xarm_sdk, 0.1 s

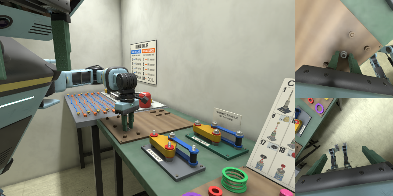R 398 -168 311, 0 0 -100, 0 -100 0, 110. L 398 358 17, 0 1 -100, -48 -88 0, 30. Base. Camera 558 -380 317, -9 97 -22, 100 9 -1
right.set_servo_cartesian([398.1, -168.5, 310.7, -179.9, 0.0, -0.2])
right.set_gripper_position(850)
left.set_servo_cartesian([398.0, 358.3, 16.7, -179.8, 0.3, -28.9])
left.set_gripper_position(234)
base.move(0.0, 0.0, 0.0)

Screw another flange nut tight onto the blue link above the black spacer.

right.set_servo_cartesian([398.1, -168.5, 310.6, -179.9, 0.0, -0.2])
left.set_servo_cartesian([398.0, 358.4, 16.7, -179.8, 0.3, -28.9])
left.set_gripper_position(181)
base.move(-0.1, 0.1, 0.0)
